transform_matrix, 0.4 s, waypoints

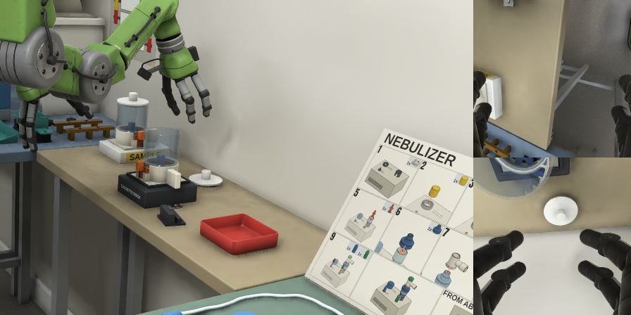R 588 -41 185, 37 -8 -93, 21 98 0, 55, tips 19 -36 147, 18 36 146, -18 36 146, -18 -37 147. L 363 145 122, 42 -8 -90, -90 5 -42, 126, tips 18 74 147, 18 -74 147, -18 -74 147, -18 74 147. Base. Camera -558 -1338 579, 68 68 -28, 72 -69 9
right matrix: -0.906 0.210 0.369 0.588 0.194 0.978 -0.080 -0.041 -0.377 -0.001 -0.926 0.185; gripper: 0.055; thumb: 0.019 -0.036 0.147; index: 0.018 0.036 0.146; middle: -0.018 0.036 0.146; ring: -0.018 -0.037 0.147
left matrix: -0.080 -0.905 0.418 0.363 -0.996 0.051 -0.078 0.145 0.050 -0.423 -0.905 0.122; gripper: 0.126; thumb: 0.018 0.074 0.147; index: 0.018 -0.074 0.147; middle: -0.018 -0.074 0.147; ring: -0.018 0.074 0.147
base: 0.000 0.000 0.000

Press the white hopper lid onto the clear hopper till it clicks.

right matrix: -0.858 0.345 0.380 0.645 0.313 0.938 -0.146 -0.033 -0.407 -0.006 -0.913 0.114; gripper: 0.036; thumb: 0.019 -0.025 0.145; index: 0.018 0.022 0.145; middle: -0.018 0.022 0.145; ring: -0.018 -0.022 0.145
left matrix: -0.080 -0.905 0.417 0.363 -0.995 0.051 -0.080 0.146 0.051 -0.422 -0.905 0.121
